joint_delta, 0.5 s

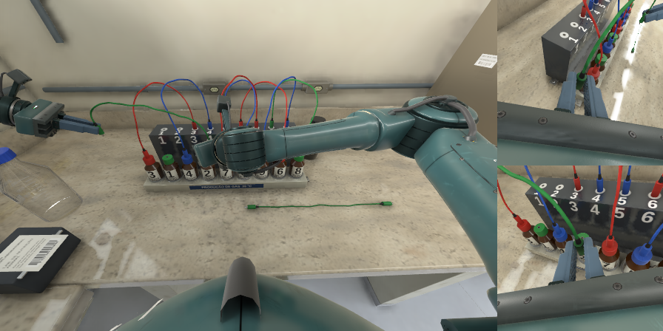R joints 95 17 -93 116 -146 70 82, 482 86 204, 76 43 -49, 50 -87 1, 12. L joints 96 64 -93 49 -29 87 -85, 552 423 228, 30 -82 -49, -94 -34 -1, 12. Torso joints 434. Base. Camera 113 -3 459, 75 -2 -66, -3 -100 0

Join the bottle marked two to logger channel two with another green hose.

R485481493433493455474488 L499398473456521438514488 B500500500
